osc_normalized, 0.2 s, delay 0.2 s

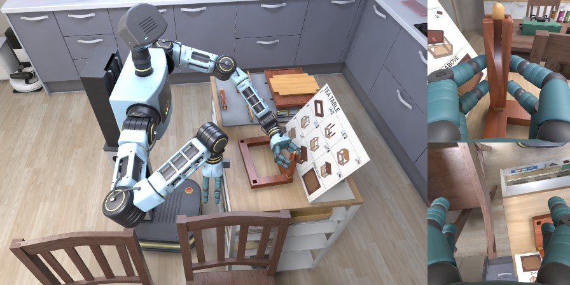R 326 -347 237, 0 0 -100, 0 100 0, 112, tips 19 -66 131, 19 66 131, -19 66 131, -19 -66 131. L 627 -148 109, 37 -92 -14, -93 -37 -1, 17, tips 19 16 130, 19 -18 131, -19 -17 131, -19 16 131. Base. Camera 369 -906 1076, -5 66 -75, 100 7 0

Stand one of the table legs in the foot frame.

[0.000, 0.000, 0.000, 0.000, 0.000, 0.000, -1.00, 0.000, 0.000, 0.000, 0.000, 0.000, 0.000, 0.000, 0.000, 0.000, 0.000, 0.000, 0.000, 0.006, -0.002, -0.040, 0.013, -0.001, -0.045, 0.96, 0.000, 0.000, 0.000, 0.000, 0.000, 0.000, 0.000, 0.000, 0.000, 0.000, 0.000, 0.000, 0.000, 0.000, 0.000]
